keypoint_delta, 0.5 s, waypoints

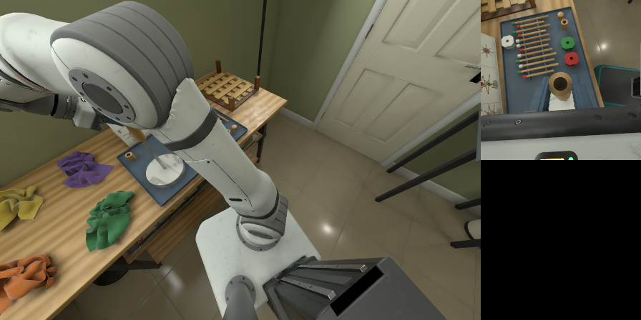R -349 345 376, 49 75 44, 66 0 -75, 29. Base. Camera 673, 0 84 55, 100 0 0

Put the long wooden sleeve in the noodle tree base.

R499649500520500478481500522 B500500500
